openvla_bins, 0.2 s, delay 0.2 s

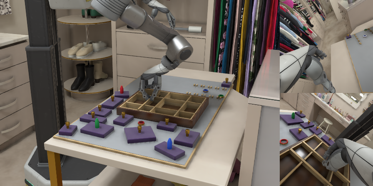R 42 19 1397, -2 95 32, -97 -10 23, 0, tips 18 45 133, 24 61 134, 5 58 131, -11 43 71. L 110 -344 1816, 0 93 36, -100 0 0, 104, tips 9 10 133, 25 -112 135, 6 -113 135, -11 -113 131. Base. Camera 563, 0 -94 -35

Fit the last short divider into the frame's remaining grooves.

128 128 128 128 128 128 0 128 128 128 128 128 128 128 128 128 128 128 128 128 128 128 128 128 128 255 128 128 128 128 128 128 128 128 128 128 128 128 128 128 128
